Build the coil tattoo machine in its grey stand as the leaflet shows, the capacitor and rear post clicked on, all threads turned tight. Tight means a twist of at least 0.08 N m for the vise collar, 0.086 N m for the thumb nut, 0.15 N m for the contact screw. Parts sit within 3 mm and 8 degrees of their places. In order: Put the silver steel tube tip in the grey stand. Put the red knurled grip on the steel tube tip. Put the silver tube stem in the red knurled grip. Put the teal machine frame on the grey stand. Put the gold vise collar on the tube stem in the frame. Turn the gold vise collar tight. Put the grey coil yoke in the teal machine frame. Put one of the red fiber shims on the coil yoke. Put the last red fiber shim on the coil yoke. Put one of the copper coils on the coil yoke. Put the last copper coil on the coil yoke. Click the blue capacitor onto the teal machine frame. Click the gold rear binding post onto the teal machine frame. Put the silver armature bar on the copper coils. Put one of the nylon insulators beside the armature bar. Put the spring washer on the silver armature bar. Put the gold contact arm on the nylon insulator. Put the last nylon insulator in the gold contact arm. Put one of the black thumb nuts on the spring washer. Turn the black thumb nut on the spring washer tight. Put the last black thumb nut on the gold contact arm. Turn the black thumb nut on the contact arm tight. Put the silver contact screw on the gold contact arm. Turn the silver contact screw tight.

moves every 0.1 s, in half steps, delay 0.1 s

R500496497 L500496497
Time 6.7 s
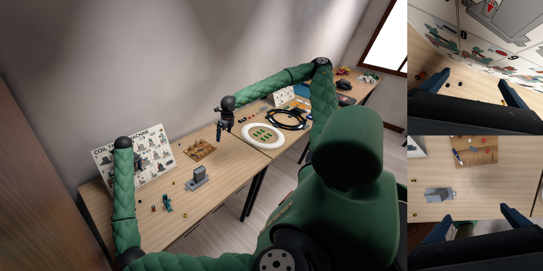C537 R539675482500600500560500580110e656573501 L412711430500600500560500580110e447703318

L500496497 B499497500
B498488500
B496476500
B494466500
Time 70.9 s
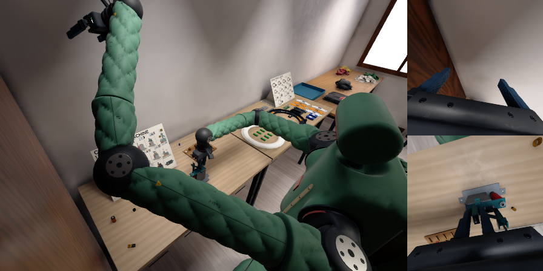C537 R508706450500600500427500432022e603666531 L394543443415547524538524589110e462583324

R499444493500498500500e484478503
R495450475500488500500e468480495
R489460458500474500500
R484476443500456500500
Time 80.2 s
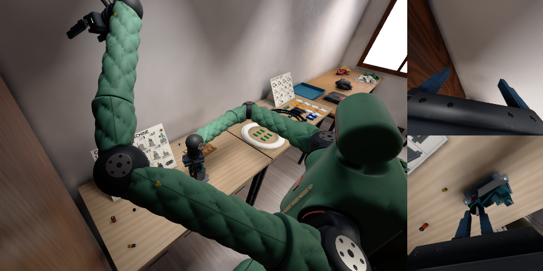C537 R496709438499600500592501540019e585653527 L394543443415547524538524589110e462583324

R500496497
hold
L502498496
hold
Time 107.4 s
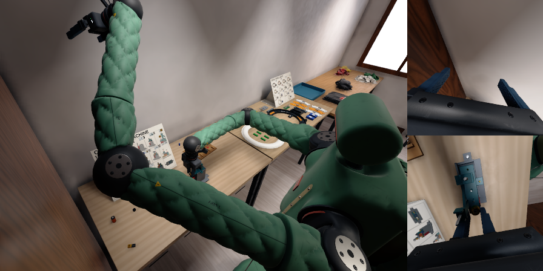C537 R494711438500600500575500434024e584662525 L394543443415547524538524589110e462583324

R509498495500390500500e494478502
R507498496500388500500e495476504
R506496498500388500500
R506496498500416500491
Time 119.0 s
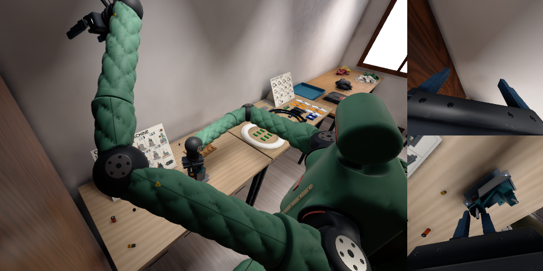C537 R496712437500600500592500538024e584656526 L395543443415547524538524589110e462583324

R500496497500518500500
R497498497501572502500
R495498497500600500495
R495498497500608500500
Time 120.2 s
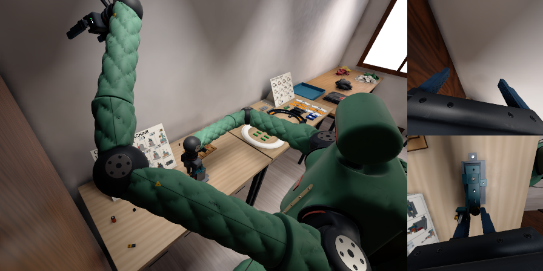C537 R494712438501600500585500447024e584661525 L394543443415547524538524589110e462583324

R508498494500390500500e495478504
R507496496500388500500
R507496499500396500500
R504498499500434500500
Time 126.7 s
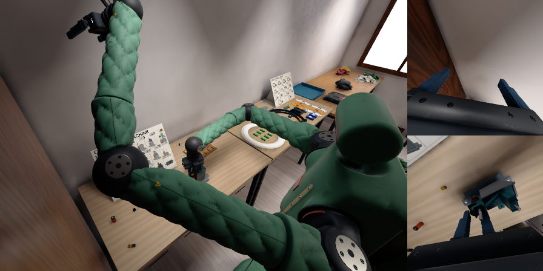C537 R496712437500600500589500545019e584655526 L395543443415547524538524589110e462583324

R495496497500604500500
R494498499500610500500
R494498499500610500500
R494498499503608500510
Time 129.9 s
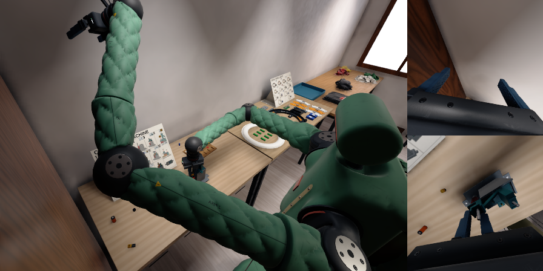C537 R496712437500600500590500543019e585655526 L395543443415547524538524589110e462583324

R496498495500572500495
R495498497500600500500
R495498497500608500500
R494498499500610500500e494520492
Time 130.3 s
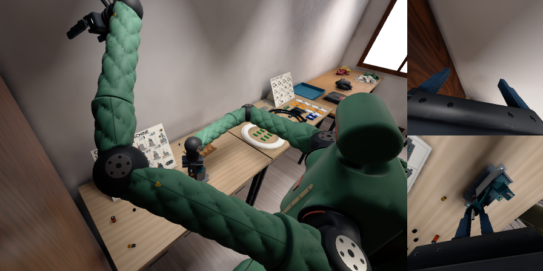C537 R495712437500600500600500503019e584657526 L394543443415547524538524589110e462583324

R494498499501610502500
R496498501501594502500
R497496500501556502500
hold
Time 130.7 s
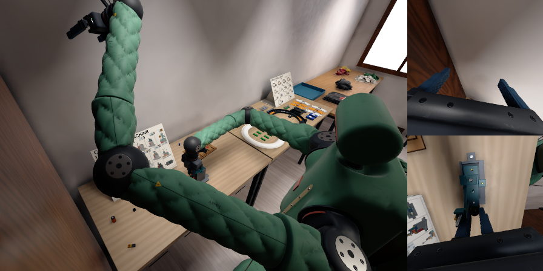C537 R494712438500600500572500431019e584661525 L395543443415547524538524589110e462583324

R499498498
hold
R500498497500500500500
hold
hold
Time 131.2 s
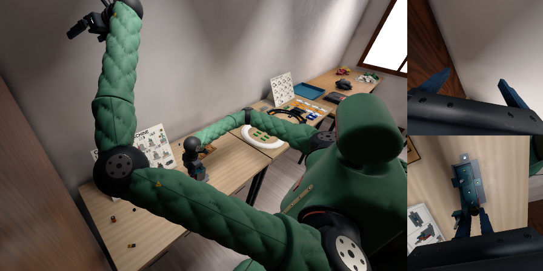C537 R494712438500600500566499425019e585662525 L395543443415547524538524589110e462583324

hold
R500496497501498502510
R499496498501492502505
R500496497500452500500
R505498493500410500500
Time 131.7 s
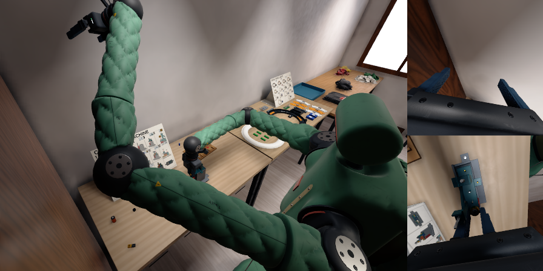C537 R494712438500600500568500426024e585662525 L394543443415547524538524589110e462583324

R508498494500394500500
R506496495500388500500
R507496496500390500500
R509498498500390500484
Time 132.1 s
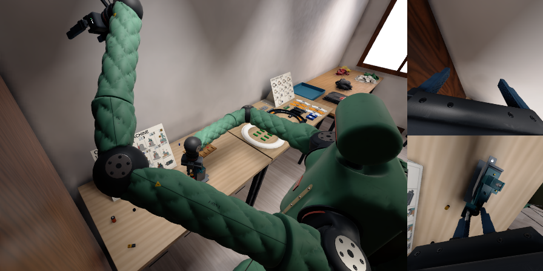C537 R495712437500600500600500492024e584658526 L394543443415547524538524589110e462583324

R504496499500424500500
R502496499500470500500
hold
hold
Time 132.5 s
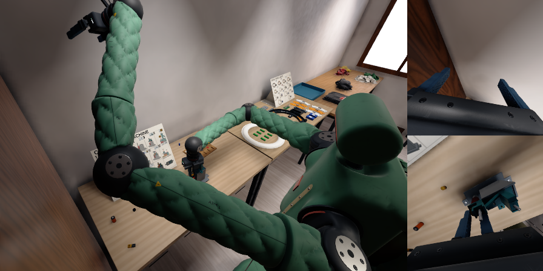C537 R496712437500600500589500547019e585655526 L395543443415547524538524589110e462583324

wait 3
R502498499
hold
hold
R502498499502520499500e492500496
R500498497502542499500
R497498497500550500500
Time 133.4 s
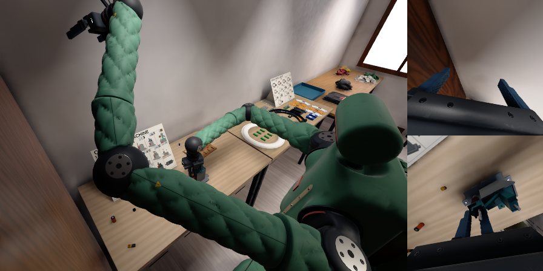C537 R496712438500600500591500541019e585655526 L394543443415547524538524589110e462583324

R497496497500548500500
R497496497501550502500
R497498497501550502500
R497496497500548500500
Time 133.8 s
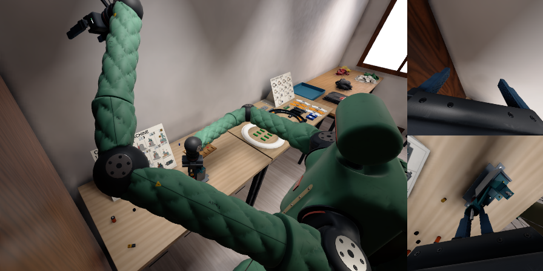C537 R495712437500600500600500504019e584657526 L395543443415547524538524589110e462583324

R496496498500548500500
R496498498501550502500
R496498498501550502500
R496496498501550502500
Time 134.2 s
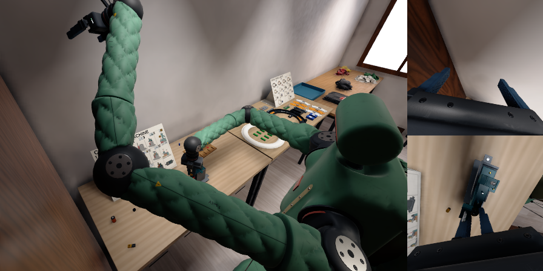C537 R495712438501600500594499467019e584659525 L395543443415547524538524589110e462583324

R497496500501548502500
R497496500501548502500
R497496500501546502500e493506495
R497496500501528502500
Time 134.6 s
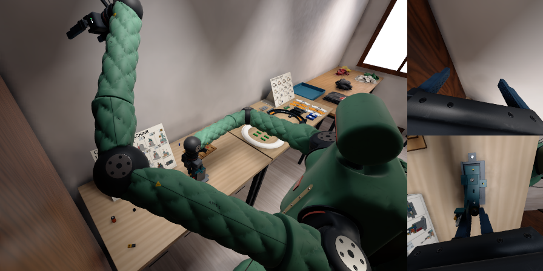C537 R494712438501600500576499435019e585662525 L394543443415547524538524589110e462583324

hold
R500498497500498500500
hold
hold
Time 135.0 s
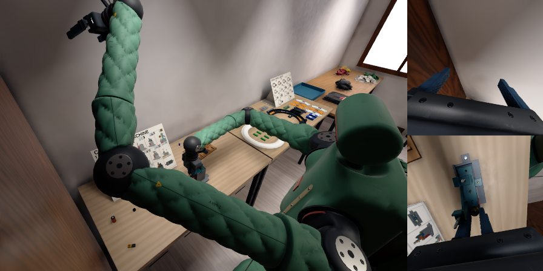C537 R494712438501600500568499427019e585662525 L395543443415547524538524589110e462584324

hold
hold
R497496497501512502500
R497496497501520502500
R497496497501516502500
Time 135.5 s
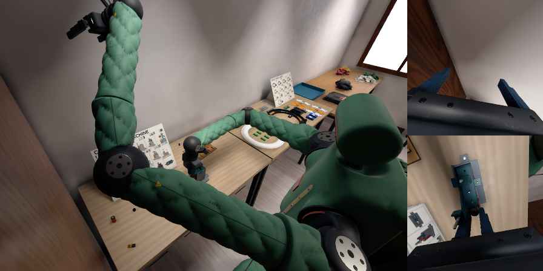C537 R494712438501600500564499423019e584662525 L395543443415547524538524589110e462584324

R497496497
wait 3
R500498497500500500500
hold
hold
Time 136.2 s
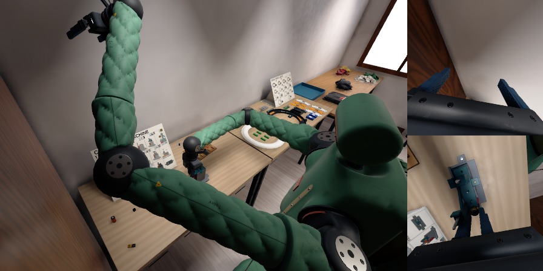C537 R494712438501600500560499420019e584662525 L394543443415547524538524589110e462584324

hold
R500498497500500500510
R500498497500500500505
hold
R502496496
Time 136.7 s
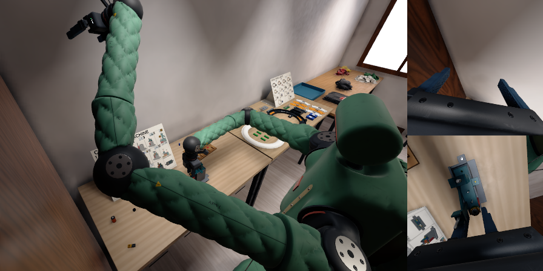C537 R494712438501600500560499420026e584662525 L394543443415547524538524589110e462584324

hold
hold
hold
hold
hold
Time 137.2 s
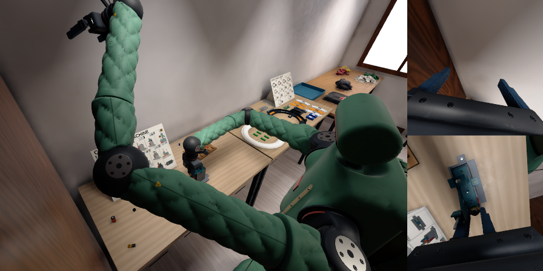C537 R494712438501600500560499420024e584662525 L395543443415547524538524589110e462583324

L502498496
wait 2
R500498497501500502490
hold
R502496499500500500500
hold
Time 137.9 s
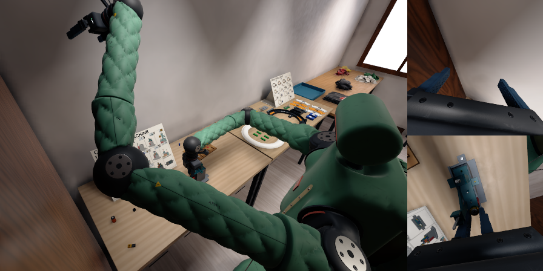C537 R494712438500600500561500420019e584662525 L395543443415547524538524589110e462584324

hold
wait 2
R500496497501500502500
R502496499
hold
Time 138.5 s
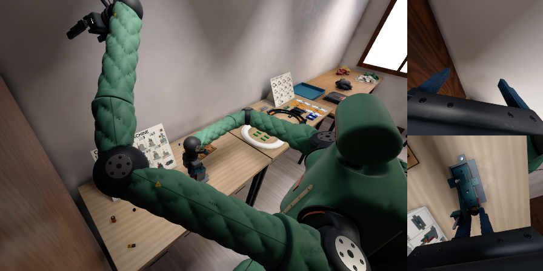C537 R494712438500600500561500420019e585662525 L395543443415547524538524589110e462584324

R503496500
hold
hold
hold
R502496499500500500500
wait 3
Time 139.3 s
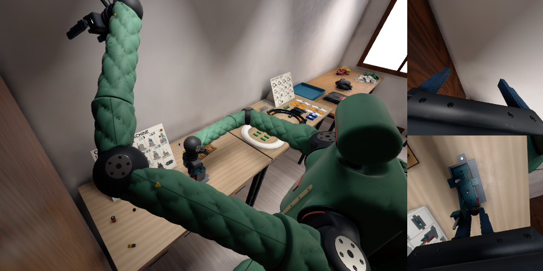C537 R494712438500600499561500421019e585662525 L394543443415547524538524589110e462584324

R502498499500500500510
R502498499500500500505
hold
hold
hold
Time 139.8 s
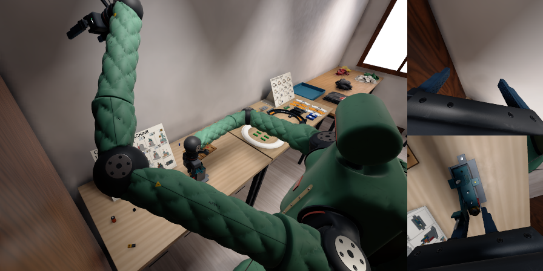C537 R494712438500600499561500420024e585662525 L395543443415547524538524589110e462584324

R502496496
hold
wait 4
R500498497503500500500
R499498496503502500484
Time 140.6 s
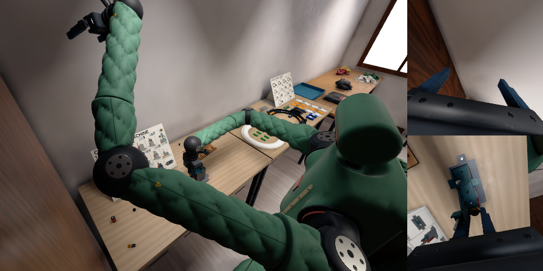C537 R494712438500600499561500421024e585662525 L395543443415547524538524589110e462584324

R499496496
R500496497501500502500
hold
hold
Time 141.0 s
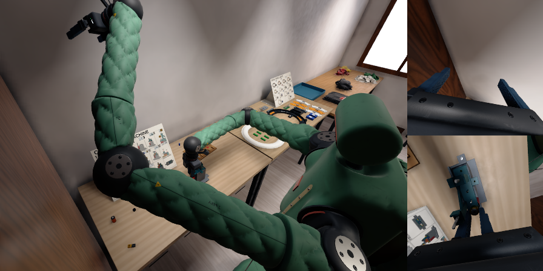C537 R494712438499600501560501420019e585662525 L394543443415547524538524589110e462584324

hold
R502498496500484500500
R502498496500466500500
R502496496500452500500
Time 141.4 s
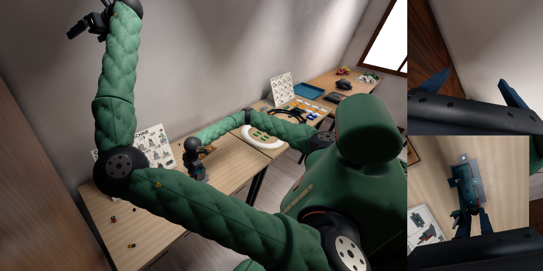C537 R494712438499600500566501425019e585662525 L395543443415547524538524589110e462584324

R502496496502438499500
R505498496503420500500
R505498496503404500500
R506496498502400499500
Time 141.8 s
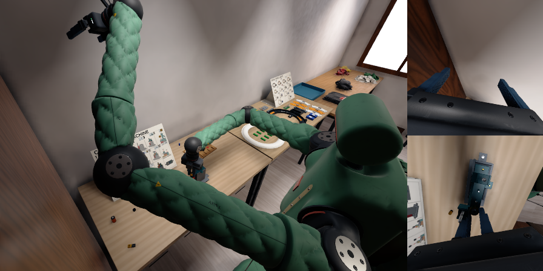C537 R495712437499600501595501468019e584660525 L394543443415547524538524589110e462584324

R506496498500406500500
R506496498500442500500
R506498501
R506498501
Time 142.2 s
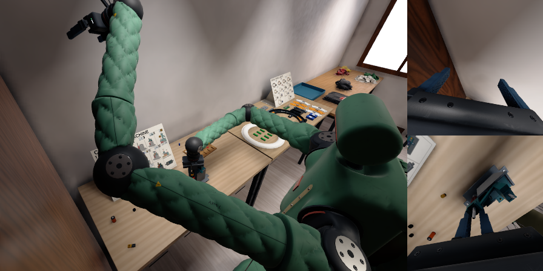C537 R496712437499600500597501522019e585657526 L395543443415547524538524589110e462584324

hold
hold
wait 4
R500498497500534500500
R497498497500568500500e492512494
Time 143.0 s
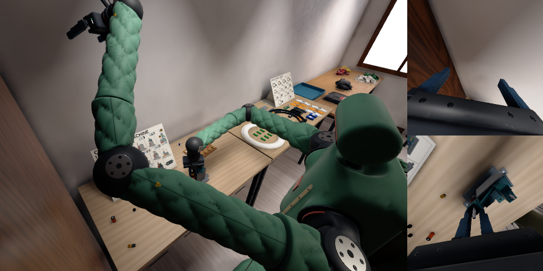C537 R496712437499600501597501522019e585656526 L395543443415547524538524589110e462584324

R497496497500574500500
R499496498500572500500
R499498498501562502500
R499498498501554502500
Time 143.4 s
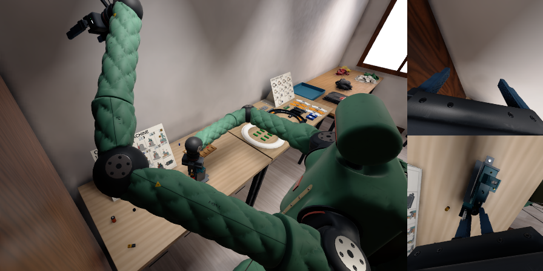C537 R495712437499600500596501471019e585659526 L394543443415547524538524589110e462584324

R499496498500550500500
R499496498500550500500
R500498500500550500500
R500498500500548500500
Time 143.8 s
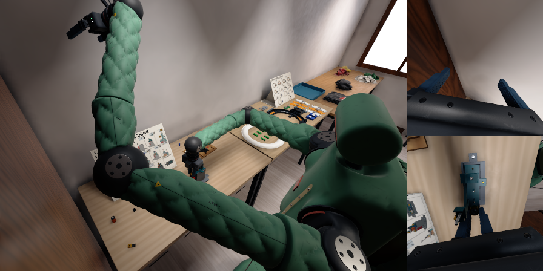C537 R495712438499600501577501436019e585661525 L395543443415547524538524589110e462584324

R502498499500530500500
hold
hold
hold
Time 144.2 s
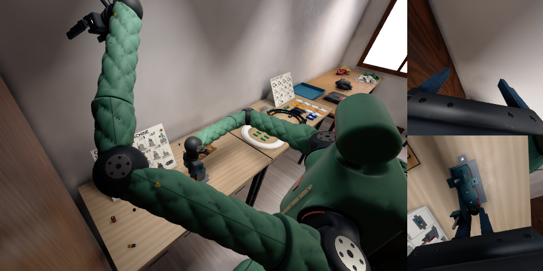C537 R494712438499600501561501420019e585663525 L394543443415547524538524589110e462584324

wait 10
R502498499500500500510
R502498499500500500505
hold
R500496497
hold
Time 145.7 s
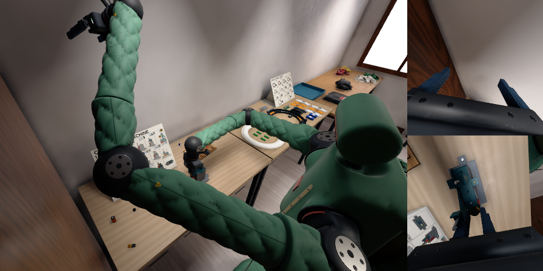C537 R495712438499600500561501420024e586663525 L395543443415547524538524589110e462584324

hold
hold
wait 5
R502494496
R502488496
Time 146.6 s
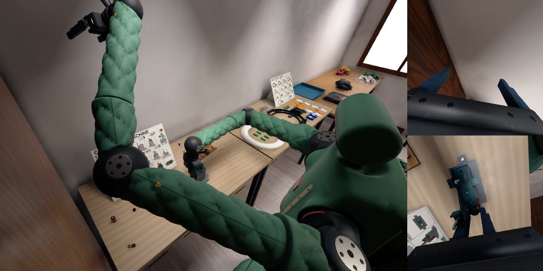C537 R494712438499600500561501420024e585663525 L395543443415547524538524589110e462584324

R502482496
R502478496
R498472494500500497500
R491462492
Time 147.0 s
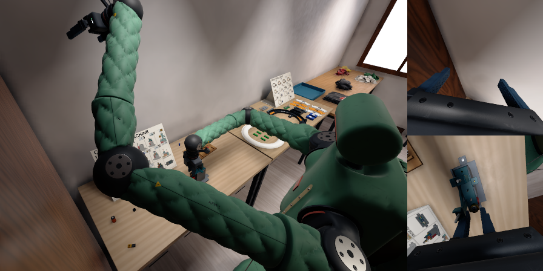C537 R495708438499600500561501420024e585662525 L395543443415547524538524589110e462584324

R473456504
R459454526500502500500
R458460555501506502500
R465468583500508500500
